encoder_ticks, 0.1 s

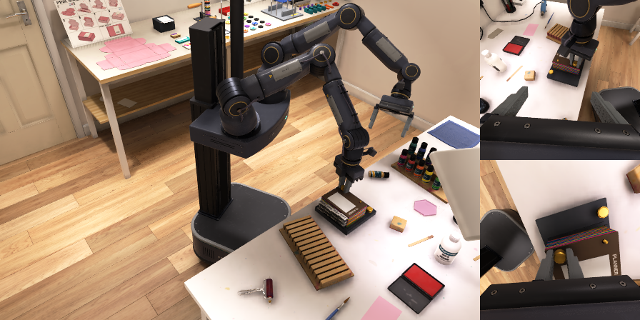R joints -43 84 -71 92 68 57 87, 510 -173 843, 0 0 -100, 79 -61 0, 21. L joints -3 54 2 67 28 63 69, 590 16 1013, -6 -72 -69, -98 17 -10, 110. Torso joints 572. Base. Camera 623 -1262 1826, -35 69 -64, 89 45 0
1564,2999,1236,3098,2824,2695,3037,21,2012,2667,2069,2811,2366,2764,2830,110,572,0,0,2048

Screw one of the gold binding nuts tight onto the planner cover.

1557,3027,1206,3097,2858,2726,3323,36,2012,2667,2069,2811,2366,2764,2830,110,572,0,0,2048
